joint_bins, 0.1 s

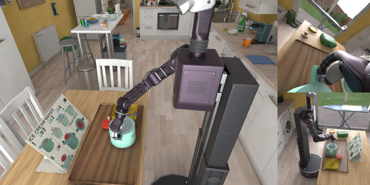R joints 34 35 -69 95 56 -44 -18, 414 -28 152, 0 0 -100, 37 93 0, 21, tips 10 22 104, 20 56 105, 6 56 106, -8 34 52, -17 33 47. Torso joints 853. Base. Camera 164 676 956, 14 -82 -56, -99 -16 -2

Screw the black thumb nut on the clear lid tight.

120 126 135 132 110 124 149 18 128 129 127 128 127 128 128 127 128 128 128 128 128 127 127 128 128 128 128
